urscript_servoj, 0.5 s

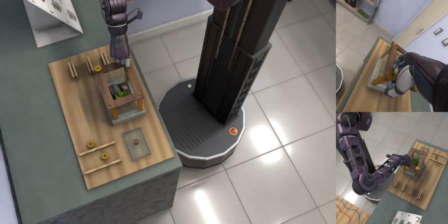R joints 61 60 -103 122 41 -32 23, 362 -114 1026, -1 0 -100, 54 84 0, 21, tips 10 15 92, 15 61 92, 5 37 55, -9 35 49, -18 35 44. Torso joints 901. Base. Camera 697 476 2066, -28 -31 -91, -77 64 2
servoj([1.0632, 1.0481, -1.7931, 2.1316, 0.7130, -0.5643, 0.4060])
rq_move(189)
set_thumb([0.010, 0.015, 0.092])
set_index([0.015, 0.061, 0.092])
set_middle([0.005, 0.037, 0.055])
set_ring([-0.009, 0.035, 0.049])
set_little([-0.018, 0.035, 0.044])
set_torso([0.901])
set_base([0.000, 0.000, 0.0000])

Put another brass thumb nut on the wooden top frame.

servoj([1.1011, 1.0704, -1.7875, 2.1758, 0.7519, -0.5951, 0.3969])
rq_move(192)
set_thumb([0.014, 0.017, 0.090])
set_index([0.014, 0.062, 0.091])
set_middle([0.005, 0.036, 0.062])
set_ring([-0.009, 0.034, 0.055])
set_little([-0.018, 0.033, 0.049])
